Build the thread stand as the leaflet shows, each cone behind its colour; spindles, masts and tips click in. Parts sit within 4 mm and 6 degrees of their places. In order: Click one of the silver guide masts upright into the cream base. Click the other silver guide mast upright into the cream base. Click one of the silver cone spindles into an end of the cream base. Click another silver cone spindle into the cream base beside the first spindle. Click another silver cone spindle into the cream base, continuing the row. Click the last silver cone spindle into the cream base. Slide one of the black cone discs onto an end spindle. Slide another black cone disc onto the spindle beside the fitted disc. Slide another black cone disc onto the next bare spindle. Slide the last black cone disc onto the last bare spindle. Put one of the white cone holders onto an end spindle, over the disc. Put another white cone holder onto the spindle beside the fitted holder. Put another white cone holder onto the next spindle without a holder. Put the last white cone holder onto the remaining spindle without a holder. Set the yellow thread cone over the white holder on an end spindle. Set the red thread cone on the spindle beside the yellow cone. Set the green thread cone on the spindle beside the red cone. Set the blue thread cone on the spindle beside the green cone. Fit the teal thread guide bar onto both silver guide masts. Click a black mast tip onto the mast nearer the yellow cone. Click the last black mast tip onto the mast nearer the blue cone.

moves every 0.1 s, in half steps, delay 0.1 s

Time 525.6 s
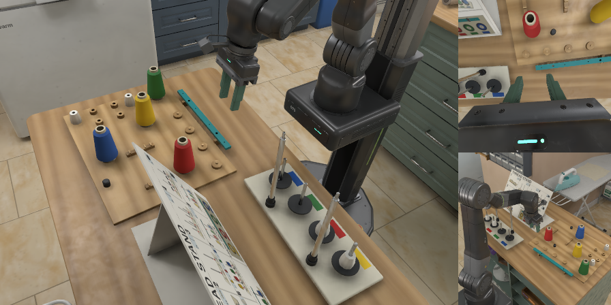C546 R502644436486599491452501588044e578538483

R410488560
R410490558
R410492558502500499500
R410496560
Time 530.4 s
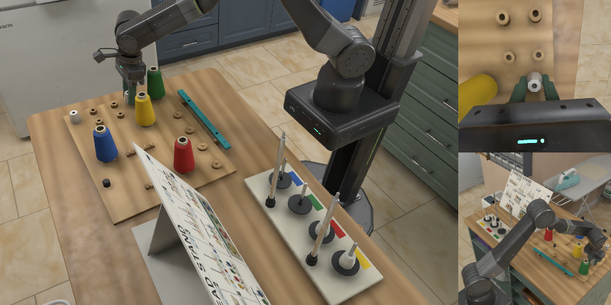C546 R429682484486599491448501586030e515572486

R535400476
R549406466
R561416457
R572430451500502500500
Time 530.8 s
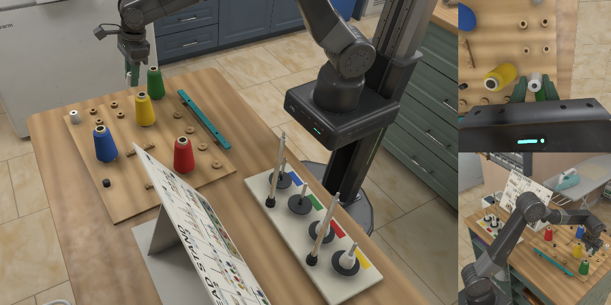C546 R436662479485599491448500586030e527560485

R578442446
R583452440
R585462438
R588470437500502500500
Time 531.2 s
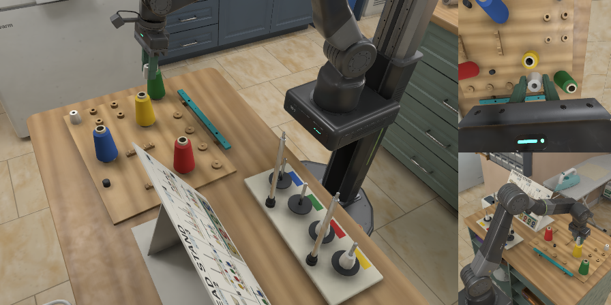C546 R453648467485598491449500586030e544550483

R590478436
R590484436
R590490434499502498500
R590492434
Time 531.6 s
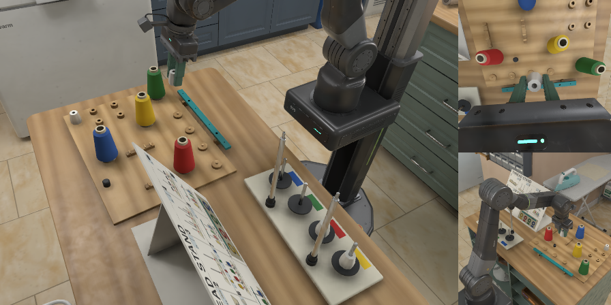C546 R472644453485598492450499587030e560543481

R590496434
R590500436
R590504434500502500500
R588504435
